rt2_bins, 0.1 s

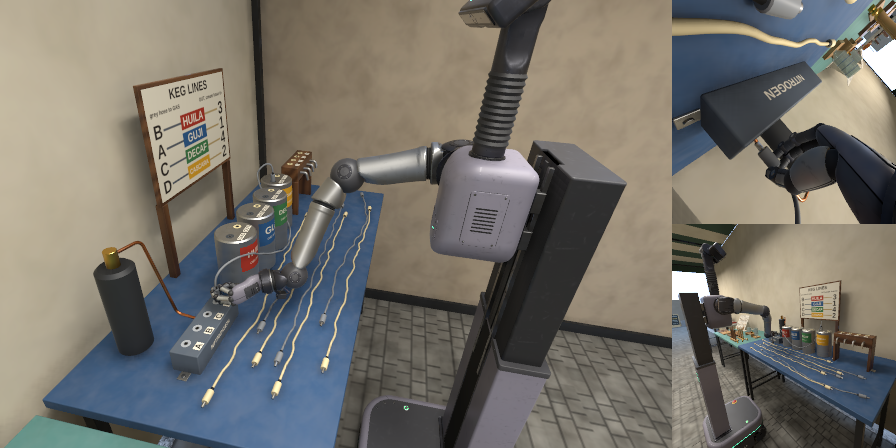R 635 56 103, 97 -22 -11, 21 97 -10, 9, tips 14 30 104, 20 53 105, 5 48 105, -8 36 47. Base. Camera 227 743 726, 14 -87 -48, -98 -18 5

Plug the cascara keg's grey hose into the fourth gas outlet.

0 128 128 127 128 128 128 255 128 128 128 128 128 128 128 128 128 128 128 128 128 128 128
